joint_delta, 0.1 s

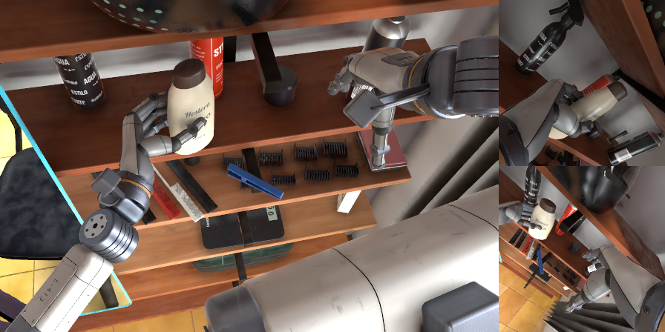R joints 152 43 -90 115 -66 98 -106, 310 -98 1525, 0 0 -100, 100 0 0, 96, tips 15 -12 123, 21 106 124, 4 106 125, -13 107 122, -28 104 102. L joints 33 67 -39 130 9 -20 151, 472 85 1411, 32 -95 -1, -95 -32 -2, 41, tips 16 -17 124, 21 -73 125, 4 -73 125, -13 -73 122, -28 -71 109. Torso joints 847. Camera 43 166 1996, 45 -21 -87, -33 -94 5

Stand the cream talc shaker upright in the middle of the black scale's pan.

L368550610540448539558485t501479496i500511498m500506499r500503499l500500500
